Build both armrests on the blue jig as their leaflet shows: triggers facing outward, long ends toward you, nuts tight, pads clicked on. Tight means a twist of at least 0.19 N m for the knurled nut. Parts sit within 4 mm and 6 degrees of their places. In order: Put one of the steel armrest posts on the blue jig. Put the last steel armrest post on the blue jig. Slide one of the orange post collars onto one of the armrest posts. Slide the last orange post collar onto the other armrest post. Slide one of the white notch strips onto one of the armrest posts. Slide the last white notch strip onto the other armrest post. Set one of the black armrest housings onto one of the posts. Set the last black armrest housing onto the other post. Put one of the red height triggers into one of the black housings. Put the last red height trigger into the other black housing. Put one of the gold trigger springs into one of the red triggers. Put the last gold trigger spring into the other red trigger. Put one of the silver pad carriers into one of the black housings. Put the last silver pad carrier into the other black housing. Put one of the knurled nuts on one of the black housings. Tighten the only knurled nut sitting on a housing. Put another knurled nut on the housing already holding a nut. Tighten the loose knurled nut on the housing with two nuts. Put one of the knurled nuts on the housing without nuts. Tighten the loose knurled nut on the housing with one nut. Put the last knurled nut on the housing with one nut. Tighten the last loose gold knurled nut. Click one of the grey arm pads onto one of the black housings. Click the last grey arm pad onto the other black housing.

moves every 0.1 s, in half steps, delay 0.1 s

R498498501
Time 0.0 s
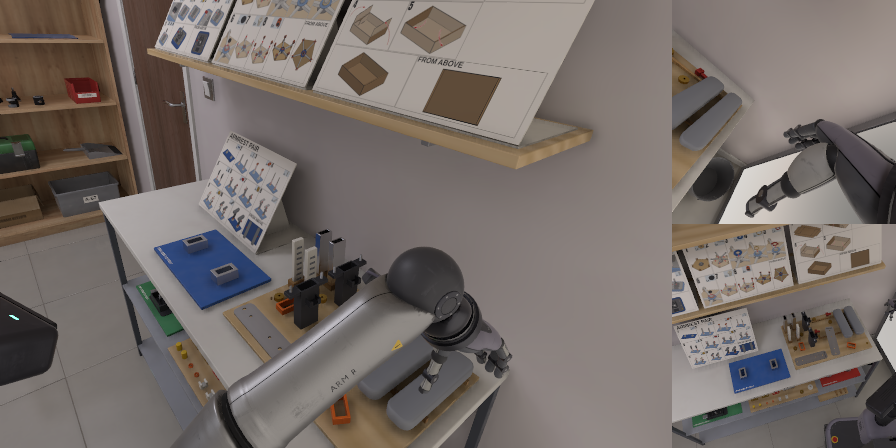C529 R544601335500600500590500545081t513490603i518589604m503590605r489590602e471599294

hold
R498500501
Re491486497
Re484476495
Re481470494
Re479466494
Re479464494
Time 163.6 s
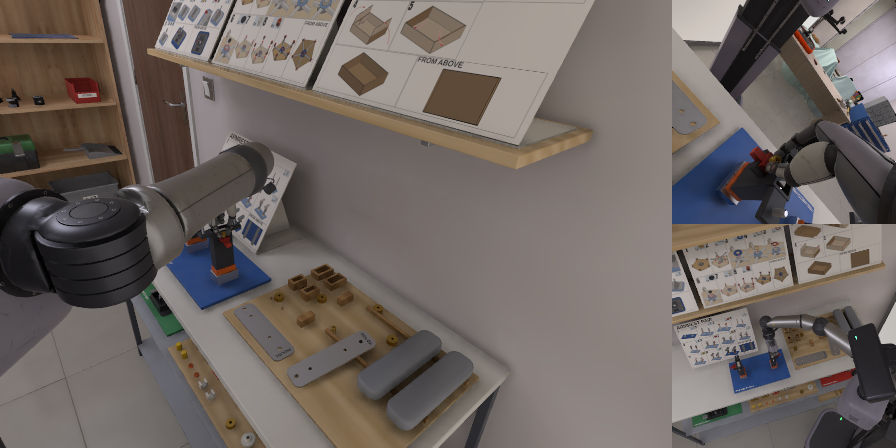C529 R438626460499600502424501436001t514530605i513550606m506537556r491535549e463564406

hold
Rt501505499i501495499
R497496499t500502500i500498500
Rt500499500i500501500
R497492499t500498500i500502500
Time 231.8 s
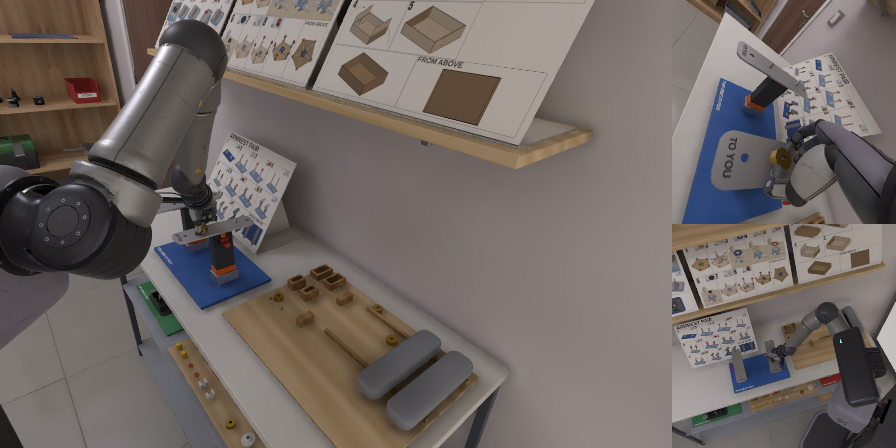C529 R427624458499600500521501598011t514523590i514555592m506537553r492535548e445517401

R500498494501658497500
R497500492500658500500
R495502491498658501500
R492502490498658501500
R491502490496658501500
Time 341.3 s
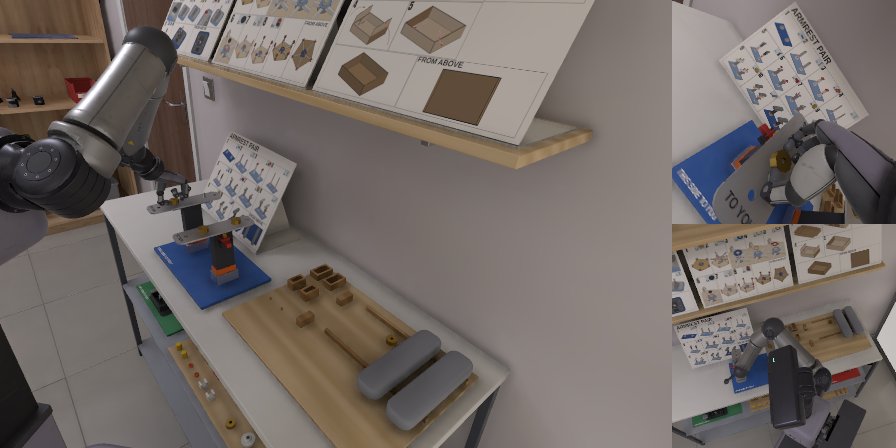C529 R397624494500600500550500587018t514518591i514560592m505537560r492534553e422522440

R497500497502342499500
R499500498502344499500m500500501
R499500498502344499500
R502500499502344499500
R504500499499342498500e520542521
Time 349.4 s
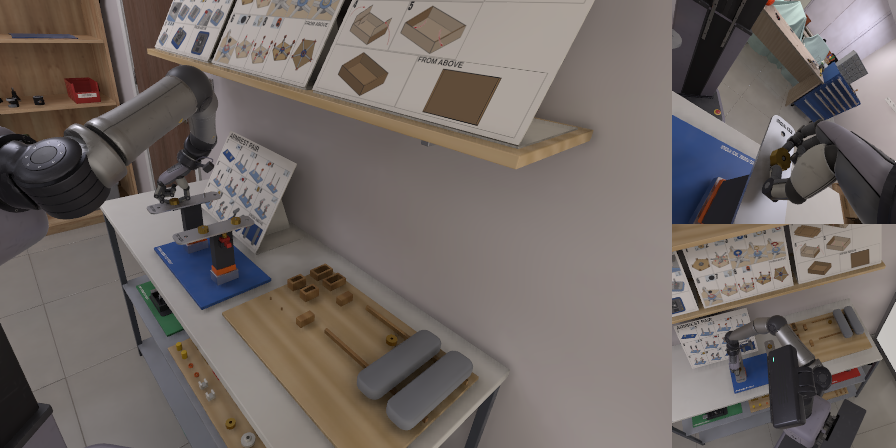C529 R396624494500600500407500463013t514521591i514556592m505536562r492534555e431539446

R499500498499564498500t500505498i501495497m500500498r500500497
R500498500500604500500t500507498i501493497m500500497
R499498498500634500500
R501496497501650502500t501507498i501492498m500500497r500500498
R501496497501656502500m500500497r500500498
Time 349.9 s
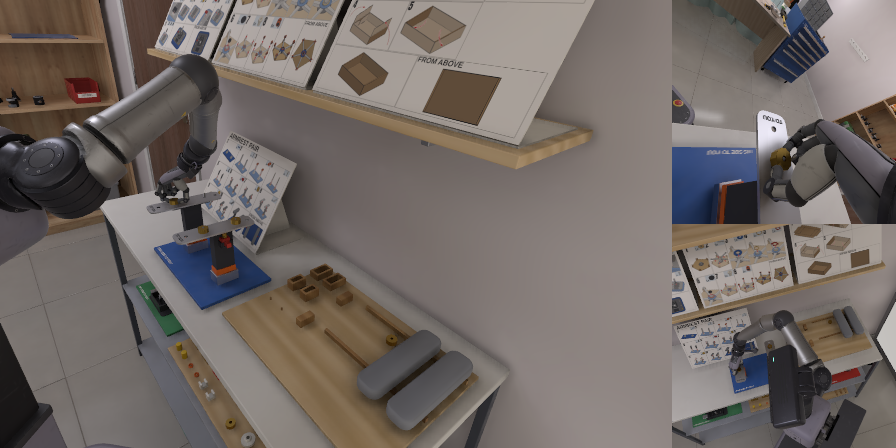C529 R396624494500600500408500538011t514522590i515555591m506536558r492534552e437531439

R501498497500658500500t502508497r500500498
R503498495500658500500i502491496m500500497r500500498e467450483
R503498495499658498500
R504498492499658498500m500500498r500500498e430470519
R504498492499658498500
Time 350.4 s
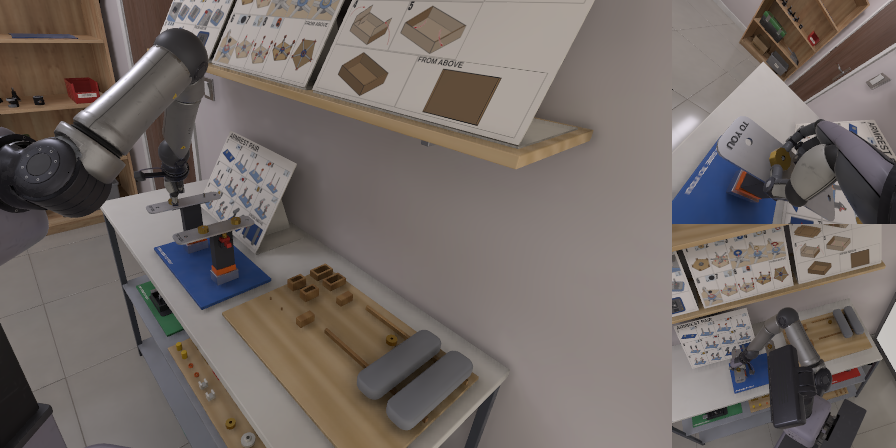C529 R396624494499600500479500598010t514522591i515554592m506536555r492534549e431521436

R502500493499658498500m500501498r500501498
R500500494499658498500e397504545
R497500492499658498500
R496500493499658498500
R493502492497658499500m500501500r499501499
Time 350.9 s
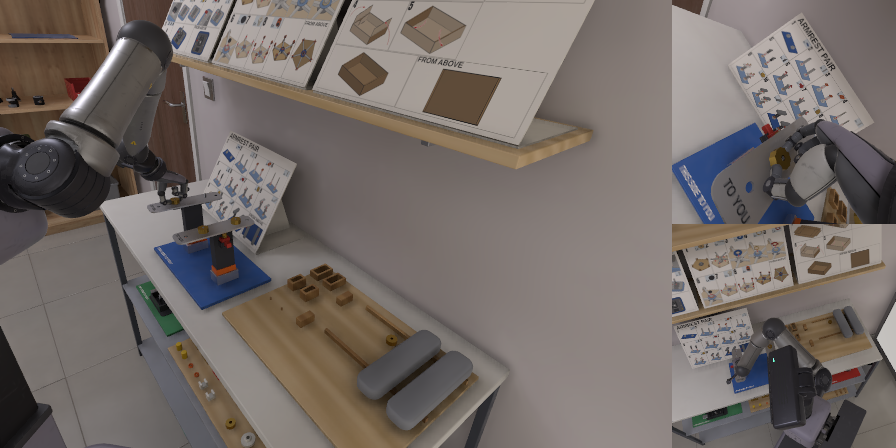C529 R397624494499600501577500564011t514523591i515554592m506537553r492535547e413522444

R492502494497658499500
R490502495498658501500
R491502497498658501500
R491502497499658503500
R491502499498650501500
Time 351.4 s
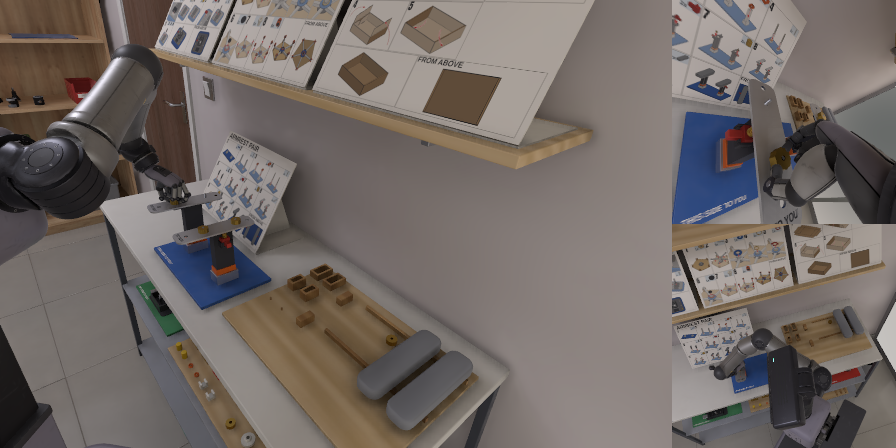C529 R397624493500600500593500462011t514523591i515554592m506538553r491536547e406534452

R493500498500610500500
R496500499500564500500
hold
hold
hold
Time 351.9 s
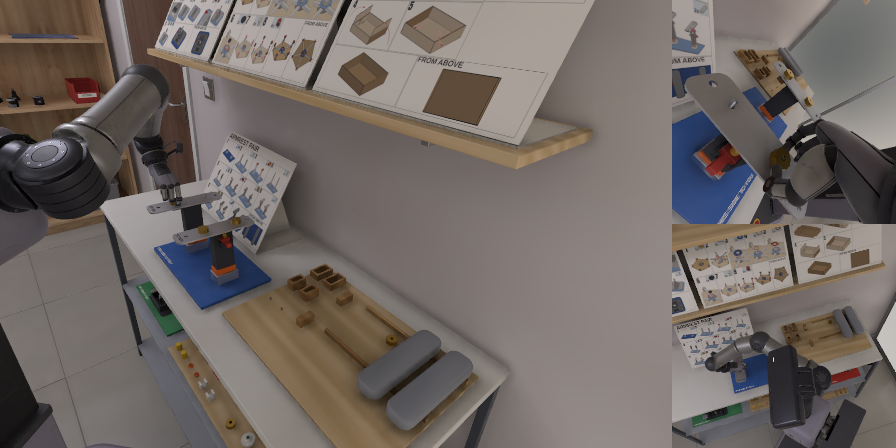C529 R396624493500600500564500424011t514523591i515555592m506538553r491536547e407541455

hold
R498500501500484500500t501506498i500494497
R498500501500464500500t500502499i500498499
R499500498500424500500t500499500i500501500
R499498498500388500500t499497500i500502500e492446477
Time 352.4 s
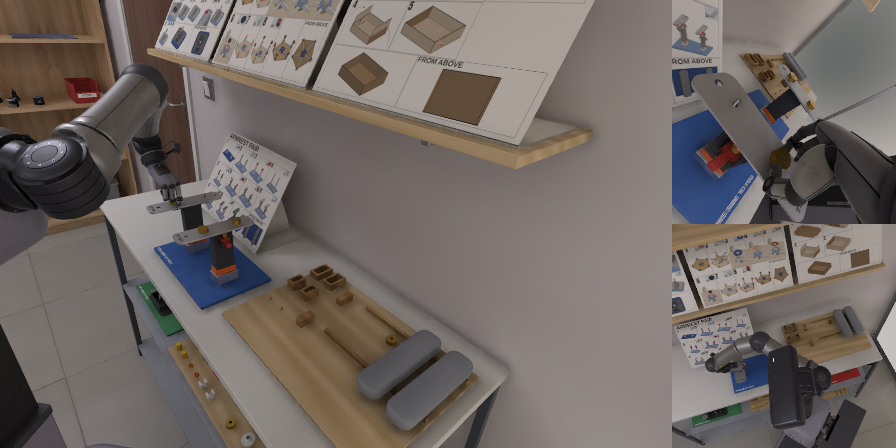C529 R396624493500600500576500435012t515522591i515556592m506538553r491536547e406539454

R501498497500360500500t499496501i500503500
R499496498500348500500t499495501i500504500
R499496498500344500500t500498500i500504500m500500501r500499501
R499498498500344500500m500499504r500499504
R497498499500344500500i499501500m500500505r501498505
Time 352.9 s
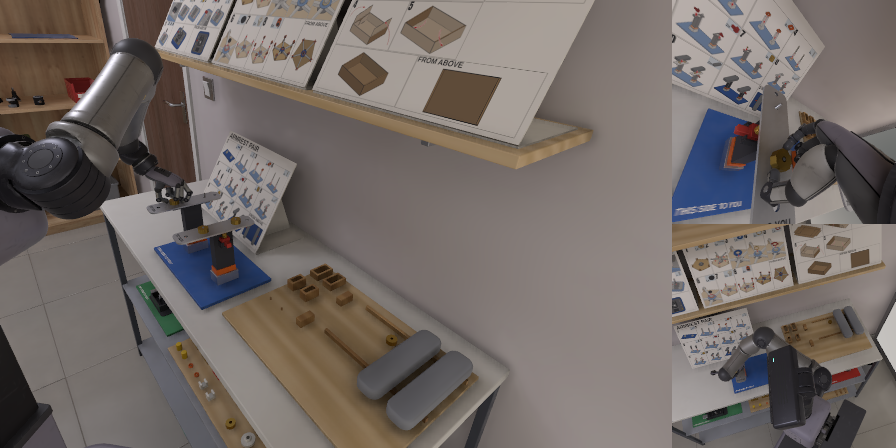C529 R397624494500600500596500529019t514518591i515561592m506538554r491535548e409526447

R497498497500342500500m500500505r501498505
R495498497500342500500m500500505r500499505
R494498496500342500500m500499504r500500504
R495498497500342500500m500499503
R497500497500342500500
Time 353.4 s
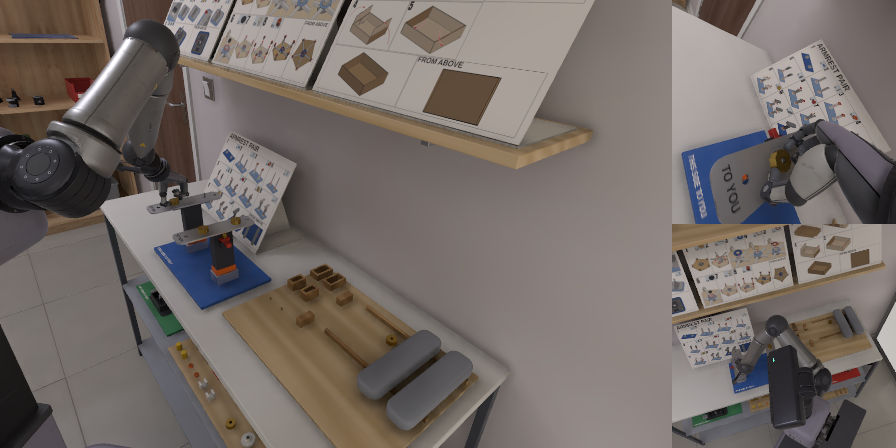C529 R396624494499600500520500598019t514518591i514561592m506537561r492534555e423520438

R499500496502342499500
R501500497502344499500
R504500499502344499500
R504500501501344497500e535552516
R504500501501344497500
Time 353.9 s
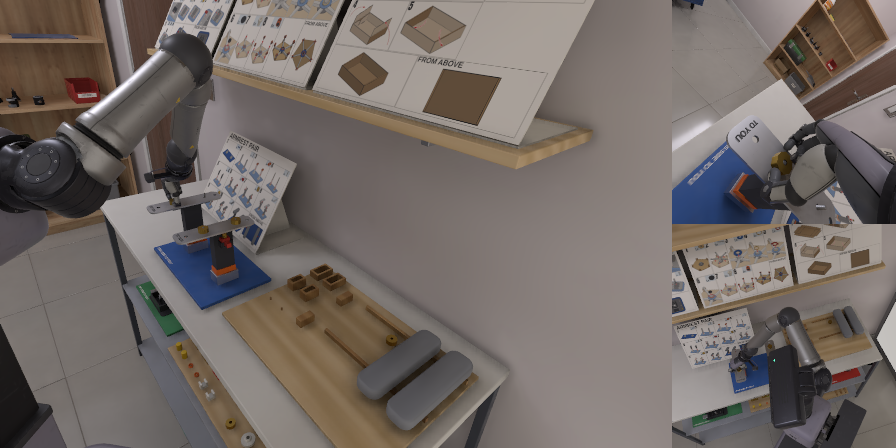C529 R395624494500600500423500564018t514518591i514561592m506537562r492534555e437527435

R504500501500344500500
R502500499500344500500e469566561
R501500497498352501500
R499498496498390501500
hold
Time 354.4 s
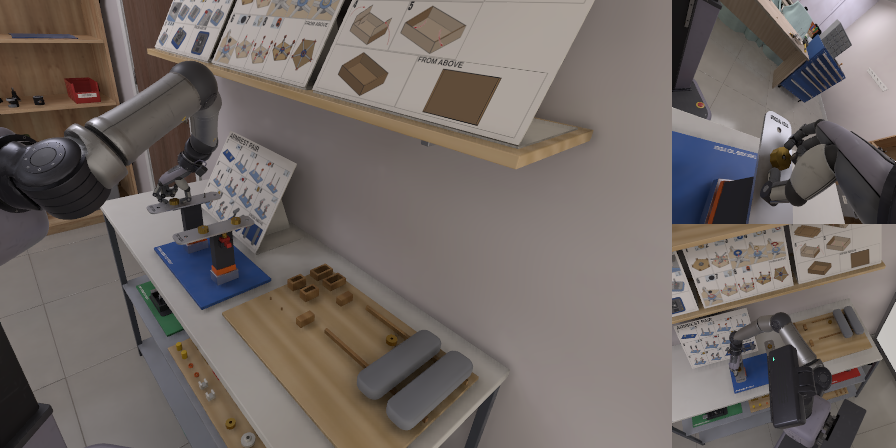C529 R396624494500600501405500469018t514518591i514561592m506537562r492534555e432538446

hold
hold
hold
hold
R497498499499502498500t500504500i501495500
R497498499499506498500t500505500
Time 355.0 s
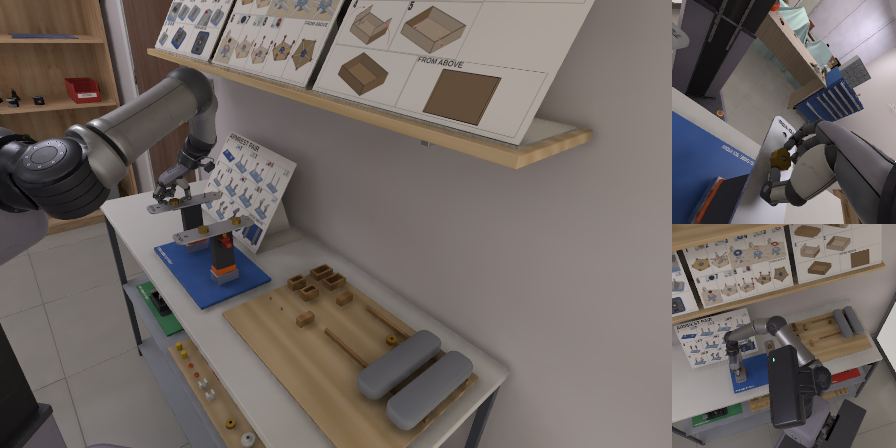C529 R396624494500600500409499458018t514518591i514561592m506537562r492534555e431540447

R499498498502508499500i501495500
R499498498502512499500i500495500
R499498498500516500500t500498499i500499499
R497498499500526500500t500501498i501496498m500500499r500500499
R497500499500564500500t500505497i501494496m500500497r500500497
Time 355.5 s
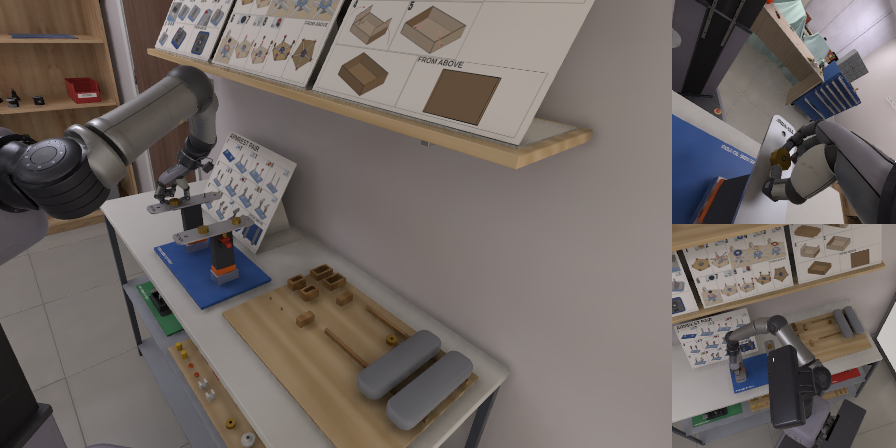C529 R396624494500600500406500466013t514521590i515555591m506537562r492534555e432539446

R500498500500604500500t500507498i501493497
R499498498500634500500t501507498i501492497m500500497
R501496497501650502500t501507498m500500497r500500498
R501498497501656502500r500500498
R501498497501658502500m500500497r500500498
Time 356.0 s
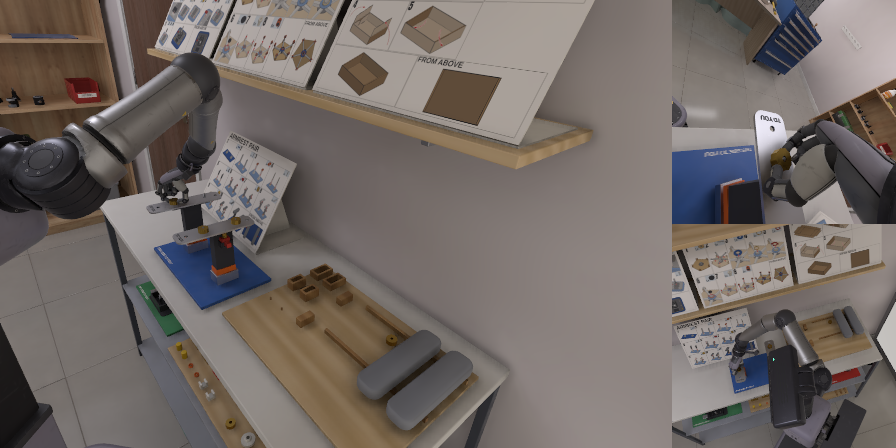C529 R396624494500600500412500548011t514522590i515555591m506537557r492534551e438529436

R501498496500658500500
R503498495500658500500m500500498r500500498e442456502
R503498495499658498500m500500498
R504498494499658498500e405474531
R504498492499658498500m500501498r500501498
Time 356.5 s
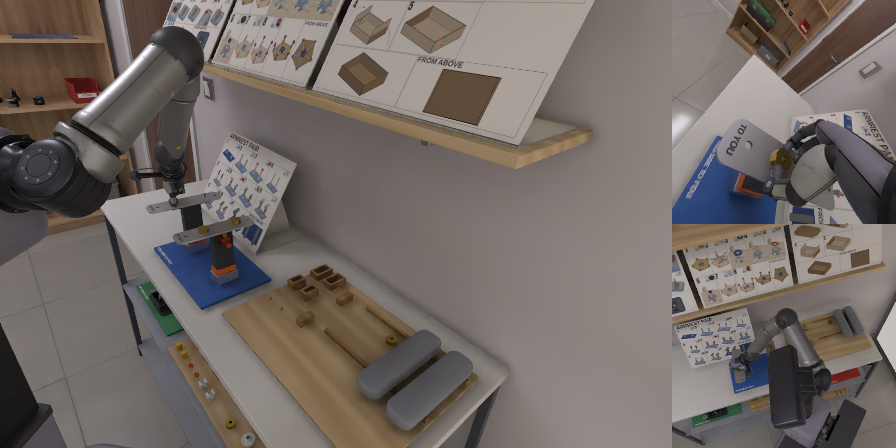C529 R396624494499600500490500599011t514523590i514555592m506537554r492534549e426520437

R502500493499658498500
R497500492499658498500e405518544
R496502493499658498500
R493502492499658498500r500501499
R493502492498658501500
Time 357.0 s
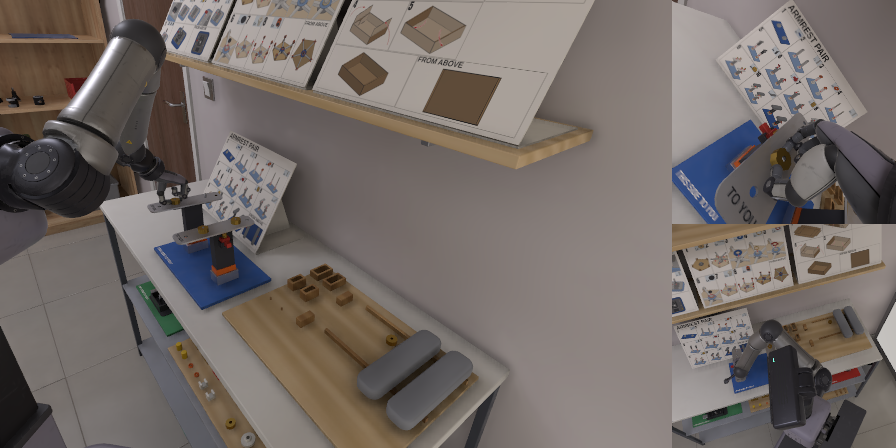C529 R397624494500600501589500546011t514523590i515555592m506538553r492535547e409523445

R492502494498658501500
R491500497498658501500
R491500497498658501500
R491500499499650503500
R493500498498610501500
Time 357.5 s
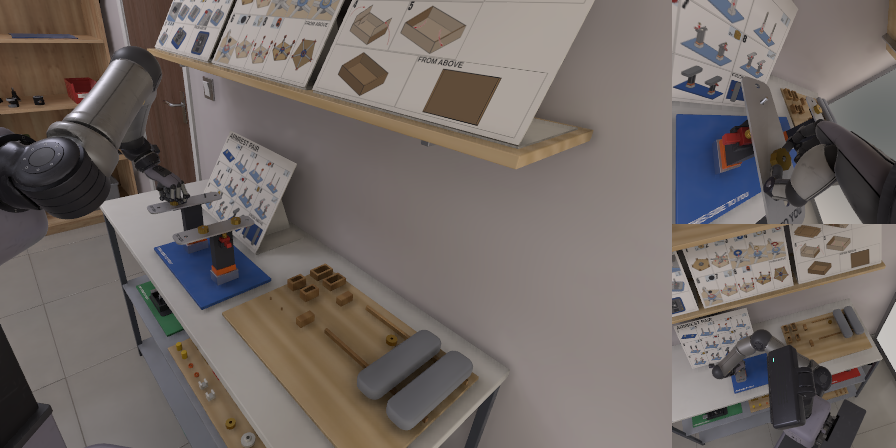C529 R396624493500600500588500453011t514523591i514555592m506538553r492536546e406537453

hold
R497498499500526500500
hold
hold
hold
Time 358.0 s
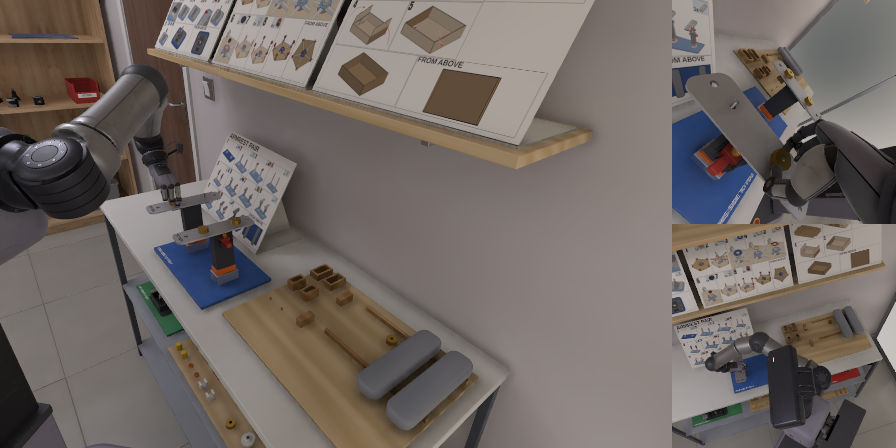C529 R396624493500600500564500424011t514522591i514555592m506538553r492536546e406540455

R497498499500484500500t501505498i501493497
R499498498500464500500t500502499i500498499
R499498498500424500500t500499500i500501500e487462485
R499498498502388499500t499498500i500502500
R499498498502360499500t499496501i500503500
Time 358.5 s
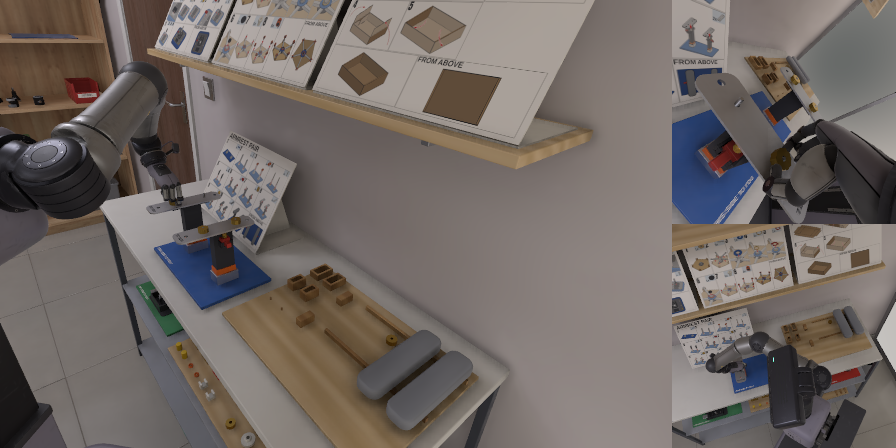C529 R396624493500600500581500441013t515522591i514556592m506538553r492536546e405536453

R499498498499348498500t499495501i500503500
R499498498499344498500t499497500i499504500
R499498498499344498500t500499499m500499504r500499504
R499498496500344500500m500498506
R497498497500342500500m500499506r500499504
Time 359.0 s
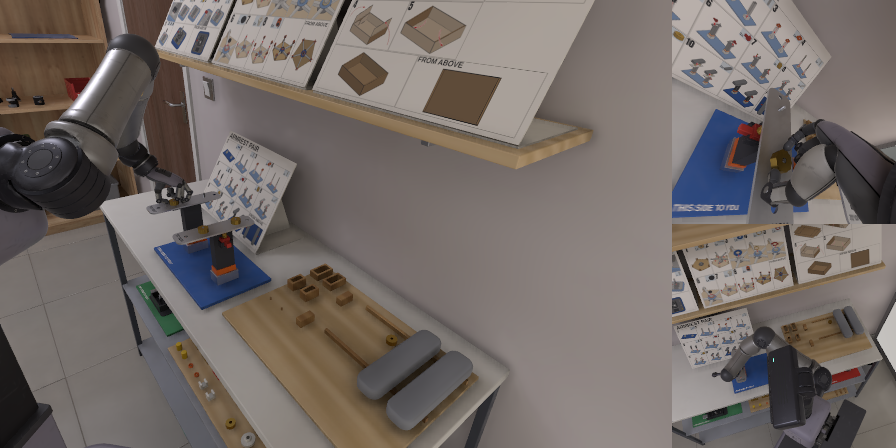C529 R397624494500600501592499539019t514517591i514561592m506537555r492535548e409524446

R497498497498342501500m500500505r500499505
R494500496497342499500m500501504
R494500496499342498500r500500503
R497500497500342500500r500500502
R499500496500342500500
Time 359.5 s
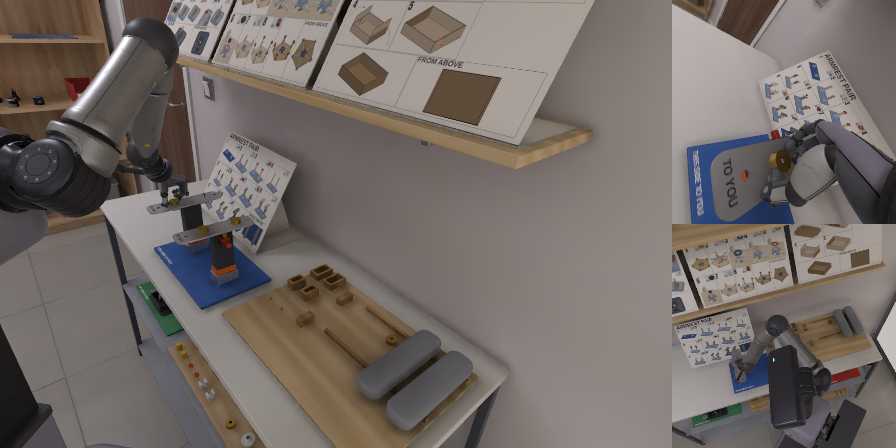C529 R396624494500600500509500600019t514518590i514561592m506537562r492534554e426520437

R502498499502344499500
R504500499502344499500
R504500501502344499500e546560512
R504500501501344497500
R504500501500344500500
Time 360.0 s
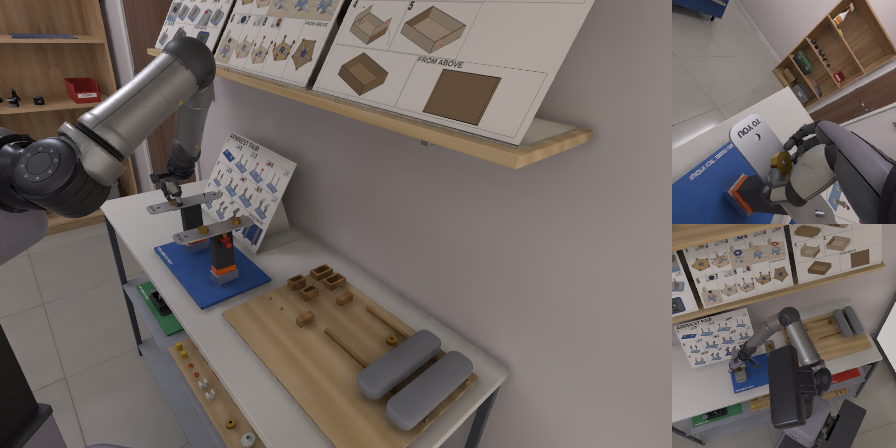C529 R395624494500600500416500555019t514518590i514561592m506537562r492534555e438529436

R502498499500344500500
R501498497498352501500
R501498497498392501500
R499498496498438501500
hold
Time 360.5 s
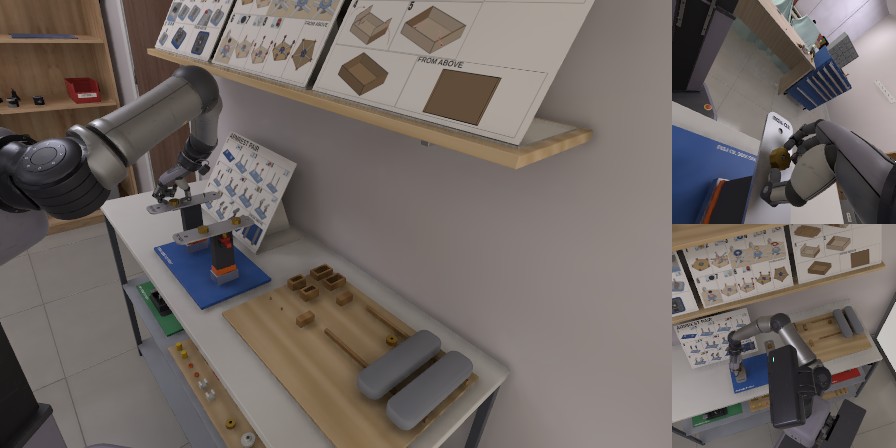C529 R396625494500600500407500464019t514518590i514561592m506537562r492534555e433540446

hold
hold
hold
R497500499499502498500t501504500i501495500
R497498499499506498500t501505500
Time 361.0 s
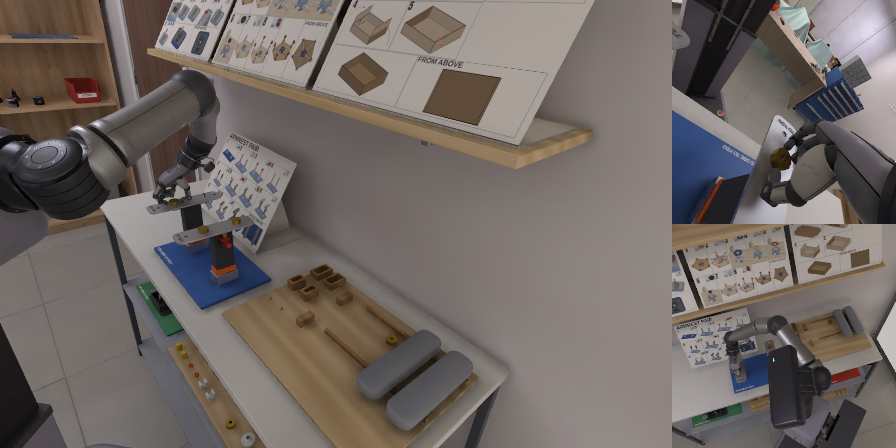C529 R396624494500600500409500458018t514518590i514560592m506537562r492534555e432541447

R497498499500508500500i501495500
R497498499500512500500i500495500
R497498499500516500500t499497500i500499500
R499498498500526500500t499500499i500497498
R499498498502562499500t500504498i501495497m500500497r500500498
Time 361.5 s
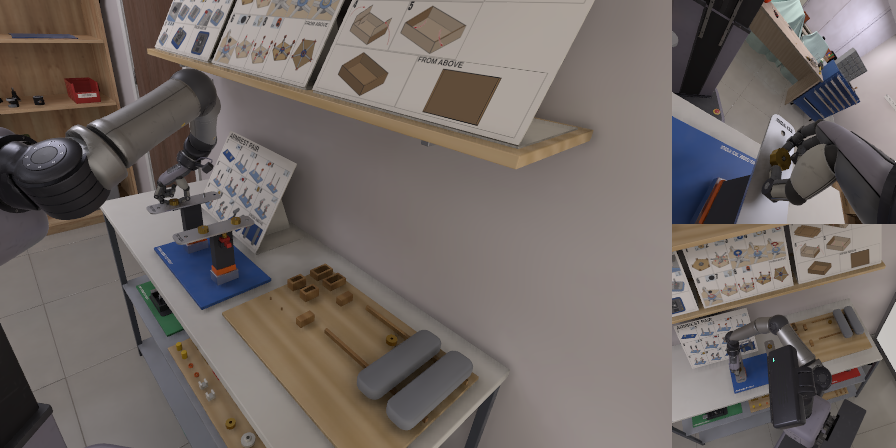C529 R396624494500600500406500466014t514520590i514555592m506537562r492534555e434540446

R500498500502604499500t501507497i502492496e534452455
R499498498500636500500t501506498i501493497r500500497
R501498497501650502500t501507498i501491497m500500497
R501498496501656502500r500500498
R501498496501658502500m500500497r500500498
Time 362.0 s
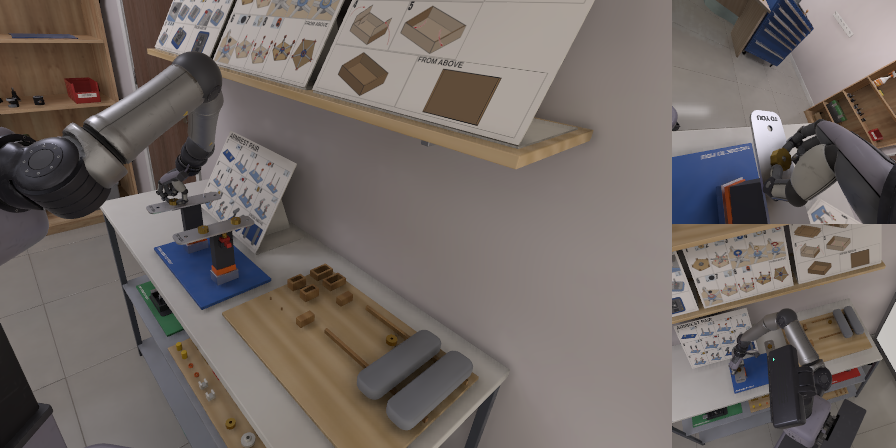C529 R396625494500600500412500547011t514522590i514555592m506537557r492534552e439529436

R503498495500660500500m500500497r500500498
R503498495500660500500e430448504
R504498494499660498500m500500498r500500498
R504498494499658498500e390470530
R504498492499658498500
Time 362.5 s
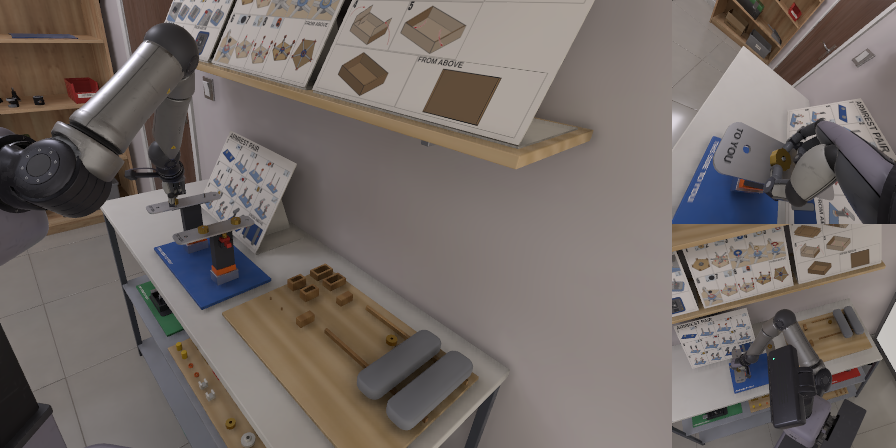C529 R396624494499600500501500600011t514522591i514554592m506537554r492534549e425520437

R502500493501658497500m500501499r500501498e389500539
R499500492501660497500
R497500492499658498500
R493502492498658501500
R491502492498658501500r500501500
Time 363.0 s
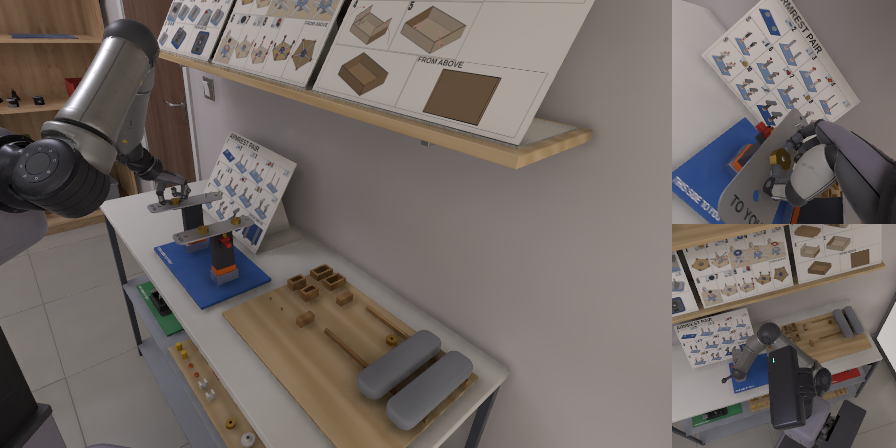C529 R397624494500600501588499547011t514522591i514554592m506538553r492535547e407523445

R491502492498658501500
R490502495498658501500
R491500497498658501500
R491500497499650503500
R493500498499610503500
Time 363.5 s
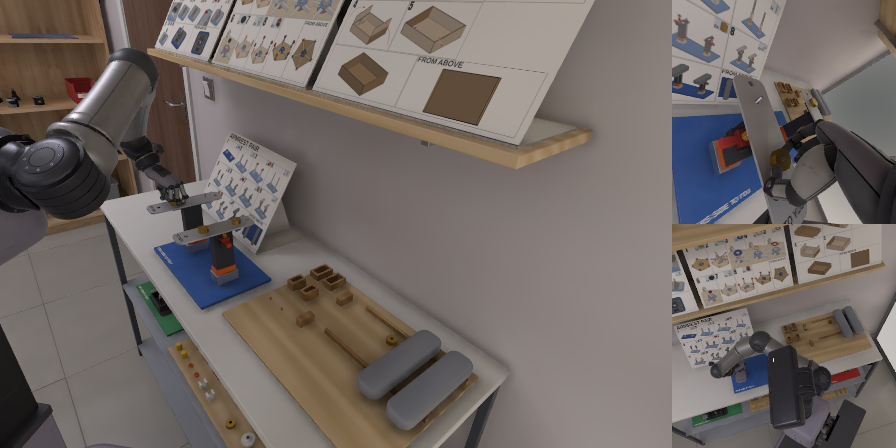C529 R396624493500600501578500437011t514522591i515554592m506538553r492536547e404536453

hold
R497500497500526500500
hold
hold
hold
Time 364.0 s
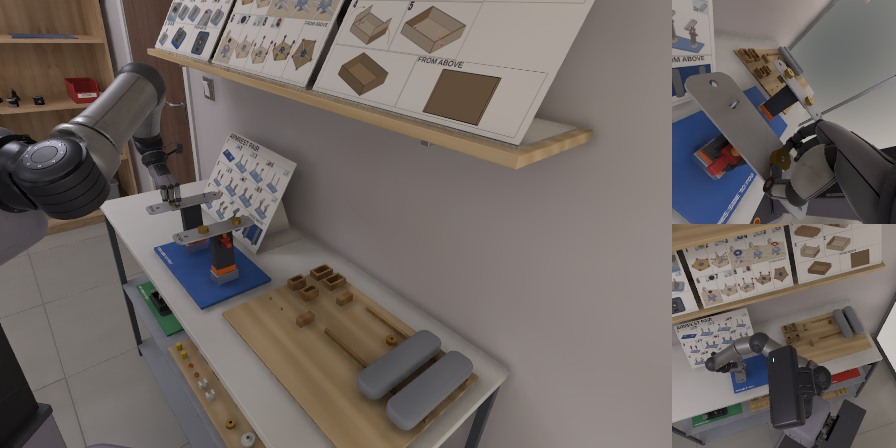C529 R396625493500600500565500424011t514522591i514554592m506538553r492536547e405540454

R500498500500486500500t500505498i501494497
R500498500500464500500t500502499i500498499e487482494
R499498498500424500500t500499500i500501500
R499498498500388500500t500497500i500502500
R501498497500362500500t499496500i500503500
